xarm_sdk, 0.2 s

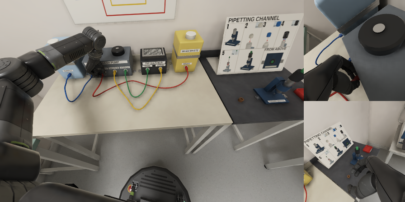R 428 -328 304, 49 42 -76, 52 -84 -13, 29, tips 15 25 125, 24 69 125, 7 69 126, -10 41 66, -22 39 59. L 591 421 52, 15 -22 -96, 26 -93 25, 8, tips 13 -35 124, 23 -59 126, 5 -56 125, -10 -43 56, -22 -42 51. Base. Head 12 46. Camera 133 15 483, 58 14 -80, 20 -98 -3
right.set_servo_cartesian([427.8, -328.0, 303.6, -170.5, -39.3, 25.6])
right.set_gripper_position(261)
right.move_thumb(14.9, 24.5, 124.7)
right.move_index(24.0, 69.1, 125.1)
right.move_middle(6.5, 68.9, 125.6)
right.move_ring(-9.6, 40.5, 66.1)
right.move_little(-21.6, 39.2, 59.2)
left.set_servo_cartesian([591.4, 420.9, 52.0, 165.3, -4.4, 16.9])
left.set_gripper_position(68)
left.move_thumb(13.4, -34.7, 124.4)
left.move_index(23.0, -58.8, 125.8)
left.move_middle(5.5, -56.0, 125.2)
left.move_ring(-10.0, -42.6, 56.0)
left.move_little(-21.9, -41.8, 51.1)
base.move(0.0, 0.0, 0.0)
head.move(11.5, 45.9)

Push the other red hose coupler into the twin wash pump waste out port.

right.set_servo_cartesian([428.4, -327.9, 303.3, -170.5, -39.2, 25.6])
right.set_gripper_position(265)
right.move_thumb(15.2, 24.4, 124.6)
right.move_index(24.0, 69.0, 125.1)
right.move_middle(6.3, 69.1, 125.2)
right.move_ring(-9.7, 40.6, 65.6)
right.move_little(-21.2, 39.5, 58.9)
left.set_servo_cartesian([596.2, 420.5, 53.0, 165.2, -4.8, 16.9])
left.set_gripper_position(0)
left.move_thumb(18.2, -63.9, 111.7)
left.move_index(20.6, -42.9, 119.6)
left.move_middle(5.2, -43.4, 118.8)
left.move_ring(-10.1, -42.8, 56.0)
left.move_little(-21.2, -40.9, 51.6)
base.move(0.2, 0.0, 0.0)
